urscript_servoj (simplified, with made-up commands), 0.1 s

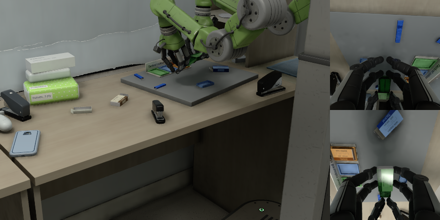R joints -18 -17 57 74 123 149 -41, 441 -60 110, -1 7 -100, -100 -1 0, 32, tips 18 -23 146, 18 25 146, -18 24 146, -18 -23 146. L joints -8 -19 52 78 149 136 -37, 440 66 88, 0 -33 -94, 100 1 -1, 5, tips 18 10 147, 18 -11 146, -18 -10 146, -18 10 147. Torso joints 699. Base. Camera -645 1334 625, 62 -68 -39, -74 -67 1
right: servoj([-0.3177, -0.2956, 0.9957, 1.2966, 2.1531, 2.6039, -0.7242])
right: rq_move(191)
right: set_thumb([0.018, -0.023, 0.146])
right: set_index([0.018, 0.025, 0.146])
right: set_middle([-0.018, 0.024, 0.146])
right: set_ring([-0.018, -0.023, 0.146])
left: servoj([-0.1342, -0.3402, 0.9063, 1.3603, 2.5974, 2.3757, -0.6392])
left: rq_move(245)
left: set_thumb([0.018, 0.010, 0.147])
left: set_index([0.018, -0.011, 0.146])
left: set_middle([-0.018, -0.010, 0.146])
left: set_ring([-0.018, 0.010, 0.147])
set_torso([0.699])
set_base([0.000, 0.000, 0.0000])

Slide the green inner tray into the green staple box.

right: rq_move(221)
right: set_thumb([0.018, -0.016, 0.144])
right: set_index([0.018, 0.012, 0.142])
right: set_middle([-0.018, 0.011, 0.142])
right: set_ring([-0.018, -0.011, 0.142])
left: servoj([-0.1494, -0.3353, 0.8981, 1.3638, 2.6022, 2.3660, -0.6181])
left: rq_move(255)
left: set_thumb([0.018, 0.009, 0.147])
left: set_index([0.018, -0.010, 0.146])
left: set_middle([-0.018, -0.009, 0.146])
left: set_ring([-0.018, 0.009, 0.147])
